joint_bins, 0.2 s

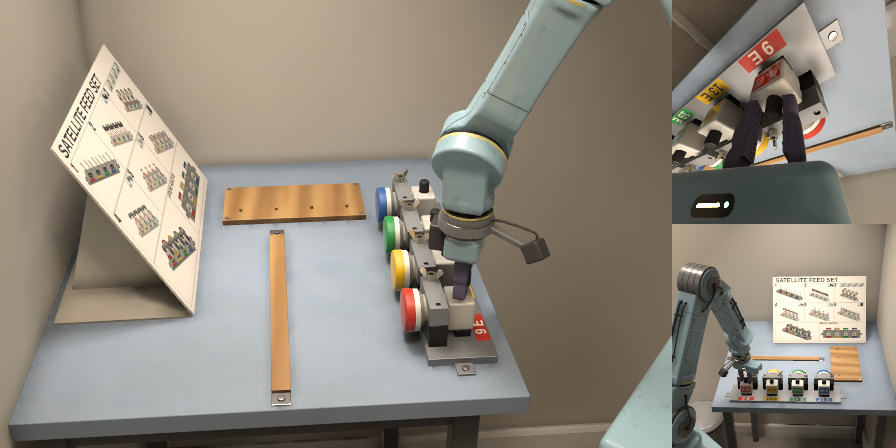R joints -15 25 4 131 -10 28 -5, 417 116 84, 0 1 -100, -32 95 0, 24. Torso joints 512. Base. Camera -3 929 692, 53 -69 -49, -80 -61 -1

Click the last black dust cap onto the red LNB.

128 125 128 128 127 132 127 84 128 128 128 128
